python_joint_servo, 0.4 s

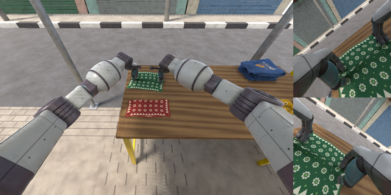R joints 89 27 -72 72 37 -64 55, 930 -115 820, 0 0 -100, 100 -10 -1, 29, tips 21 33 153, 30 82 154, 6 82 154. L joints 82 20 -54 64 37 -60 26, 962 98 820, 1 0 -100, -98 18 -1, 24, tips 22 -36 153, 30 -80 154, 6 -81 154. Torso joints 459. Base. Head 0 48. Camera 203 0 1416, 67 0 -74, 0 -100 0
right.servo_j([1.550, 0.470, -1.261, 1.263, 0.644, -1.120, 0.965])
right.gripper.move(0.029)
right.move_thumb(0.021, 0.033, 0.153)
right.move_index(0.030, 0.082, 0.154)
right.move_middle(0.006, 0.082, 0.154)
left.servo_j([1.433, 0.354, -0.946, 1.115, 0.647, -1.049, 0.446])
left.gripper.move(0.024)
left.move_thumb(0.022, -0.036, 0.153)
left.move_index(0.030, -0.080, 0.154)
left.move_middle(0.006, -0.081, 0.154)
torso.move(0.459)
base.move(0.000, 0.000, 0.000)
head.move(0.001, 0.839)

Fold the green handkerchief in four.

right.servo_j([1.549, 0.468, -1.262, 1.257, 0.646, -1.118, 0.962])
right.gripper.move(0.011)
right.move_thumb(0.023, 0.048, 0.150)
right.move_index(0.030, 0.075, 0.152)
right.move_middle(0.006, 0.078, 0.153)
left.servo_j([1.432, 0.353, -0.947, 1.111, 0.648, -1.048, 0.443])
left.gripper.move(0.008)
left.move_thumb(0.023, -0.049, 0.150)
left.move_index(0.030, -0.073, 0.152)
left.move_middle(0.006, -0.076, 0.153)
head.move(-0.002, 0.840)
